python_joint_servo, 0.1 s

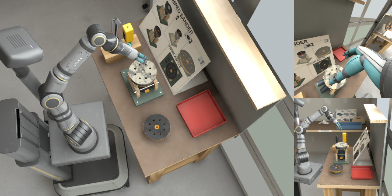R joints 45 -27 60 71 1 86 80, 364 219 346, 33 36 -87, 65 -76 -7, 80, tips 13 -7 104, 18 86 105, 3 86 105. Torso joints 407. Base. Camera 290 -395 1586, 6 32 -95, 99 -16 1
arm.servo_j([0.792, -0.477, 1.053, 1.235, 0.019, 1.506, 1.403])
arm.gripper.move(0.080)
arm.move_thumb(0.013, -0.007, 0.104)
arm.move_index(0.018, 0.086, 0.105)
arm.move_middle(0.003, 0.086, 0.105)
torso.move(0.407)
base.move(0.000, 0.000, 0.000)

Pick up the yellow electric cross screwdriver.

arm.servo_j([0.560, -0.479, 0.909, 1.422, 0.081, 1.306, 1.328])
arm.gripper.move(0.076)
arm.move_thumb(0.013, -0.003, 0.105)
arm.move_index(0.018, 0.082, 0.106)
arm.move_middle(0.003, 0.085, 0.105)
